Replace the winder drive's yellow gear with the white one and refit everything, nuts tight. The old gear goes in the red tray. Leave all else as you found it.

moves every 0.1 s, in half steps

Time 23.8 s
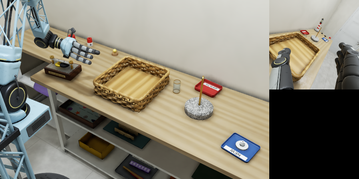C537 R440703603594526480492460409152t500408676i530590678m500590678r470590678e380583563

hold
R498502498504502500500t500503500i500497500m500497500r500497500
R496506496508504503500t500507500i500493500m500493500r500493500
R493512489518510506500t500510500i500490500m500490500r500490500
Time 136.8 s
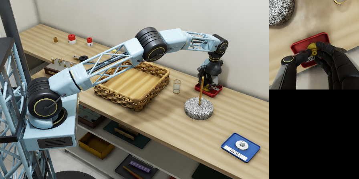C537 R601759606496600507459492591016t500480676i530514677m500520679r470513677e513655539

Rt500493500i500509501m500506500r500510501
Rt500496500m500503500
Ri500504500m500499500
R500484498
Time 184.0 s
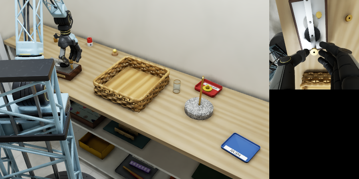C537 R396740652501600500552500585030t500472676i530525678m500525678r470525678e388585575

R500500500500398502500
R502500498500398502500
R502500500498396500500
R500502500500396500500
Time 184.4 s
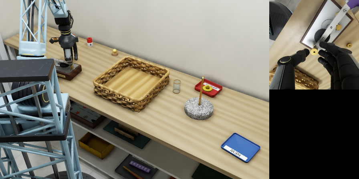C537 R397740652501600500483500599030t500472676i530525678m500525678r470525678e396585574

R498500500500398500500
R500500498500398500500
R500500500498398500500
R500502500498396500500
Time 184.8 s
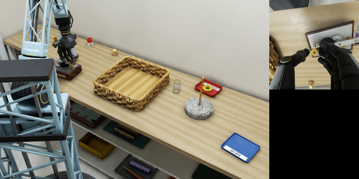C537 R396740652501600500428500570030t500472676i530525678m500525678r470525678e403585574

R502500500500396500500
R502500500500396500500
R500500500500396500500
R500502500498394500500
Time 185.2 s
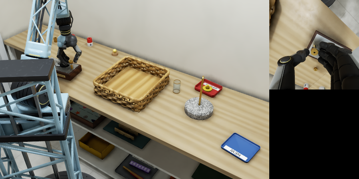C537 R396740652501600500400501495030t500472676i530525678m500525678r470525678e411587574

R500502500500392500500
R500500500500392502500e556516499
R500500500500394502500
R500500500500394500500t500501500r500499500
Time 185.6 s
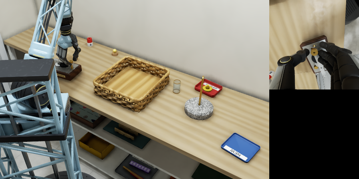C537 R397740652500600500431500428030t500472676i530525678m500525678r470525678e422590573

R500500500500412500500t500505500i500496500m500496500r500496500
R498502500500436500500t500506500m500495500r500495500
R500500500500466500500i500495500r500495500
Rt500506500i500495500m500495500r500495500
